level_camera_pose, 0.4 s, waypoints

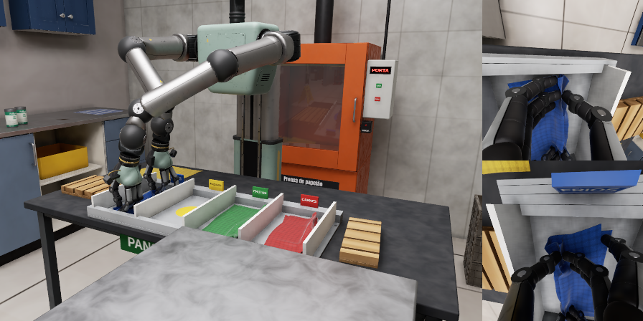R -298 433 1279, -14 99 6, 92 15 -36, 0, tips 0 -10 144, 23 67 146, 0 6 144, -23 18 147. L -372 432 1114, -25 96 12, -86 -28 44, 0, tips 0 8 144, 23 -18 147, 0 -9 144, -23 -18 147. Base. Camera 460, 0 25 97, 100 -1 0
R425608570486599506592515464000t500500500i500500500m500500500r500500500 L407608529475596512414472544000t500500500i500500500m500500500r500500500 B500500500

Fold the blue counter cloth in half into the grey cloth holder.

R426609571486599506593516466000t500513493i500498501m500483491 L407608529476596512414474544000t500487493m500518491r500499500 B500499500
